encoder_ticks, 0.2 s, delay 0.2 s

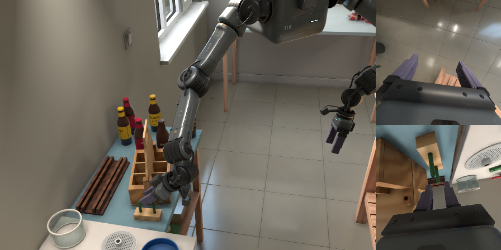R joints 15 52 -10 42 -44 -76 155, 269 -793 105, -48 -58 -66, 77 -64 0, 30. L joints 60 22 -97 98 -53 -25 -152, 378 -33 122, 6 -35 -94, -81 53 -25, 94. Torso joints 579. Camera 1255 -1038 1074, -76 33 -56, 43 90 -6
2217,2643,1930,2522,1545,1182,3812,30,2734,2296,949,3159,1449,1761,322,94,579

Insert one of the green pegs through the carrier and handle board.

2253,2635,1859,2423,1651,1261,3731,30,2734,2297,949,3159,1448,1761,322,94,580
